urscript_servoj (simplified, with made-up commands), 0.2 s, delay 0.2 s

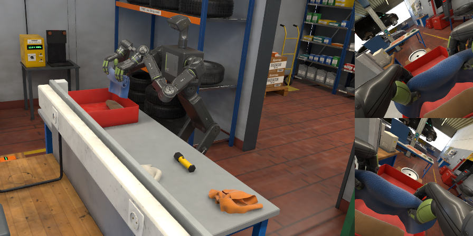R joints 61 20 -37 116 32 -107 54, 516 -79 1103, 18 18 -97, 98 0 18, 13, tips 16 34 123, 21 62 125, 4 61 124, -12 58 122, -28 58 109. L joints 63 21 -39 115 34 -106 56, 515 70 1104, 17 -18 -97, -99 1 -17, 11, tips 15 -29 125, 21 -58 125, 3 -54 127, -13 -51 123, -28 -50 110. Torso joints 430. Base. Camera 1369 2012 1670, -52 -78 -36, -84 53 8
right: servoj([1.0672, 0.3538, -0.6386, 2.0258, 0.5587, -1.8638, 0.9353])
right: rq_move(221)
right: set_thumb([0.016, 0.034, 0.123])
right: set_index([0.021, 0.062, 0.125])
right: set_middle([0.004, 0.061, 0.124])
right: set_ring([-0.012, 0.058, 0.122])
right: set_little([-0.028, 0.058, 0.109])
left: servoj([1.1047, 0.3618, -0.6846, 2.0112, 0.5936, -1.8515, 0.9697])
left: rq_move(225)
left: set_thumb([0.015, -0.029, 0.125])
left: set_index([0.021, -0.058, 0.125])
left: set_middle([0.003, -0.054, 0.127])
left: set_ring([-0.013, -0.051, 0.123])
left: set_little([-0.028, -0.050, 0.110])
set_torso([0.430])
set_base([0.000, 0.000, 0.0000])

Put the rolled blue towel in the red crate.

right: servoj([1.0600, 0.3340, -0.6762, 1.7672, 0.4694, -1.5892, 0.8206])
right: rq_move(254)
right: set_thumb([0.017, 0.048, 0.118])
right: set_index([0.021, 0.052, 0.122])
right: set_middle([0.004, 0.058, 0.123])
right: set_ring([-0.012, 0.056, 0.121])
left: servoj([1.0902, 0.3398, -0.7210, 1.7561, 0.4985, -1.5761, 0.8527])
left: rq_move(255)
left: set_thumb([0.017, -0.052, 0.118])
left: set_index([0.020, -0.047, 0.122])
left: set_middle([0.004, -0.043, 0.122])
left: set_ring([-0.012, -0.048, 0.121])
set_base([0.000, 0.000, 0.0002])
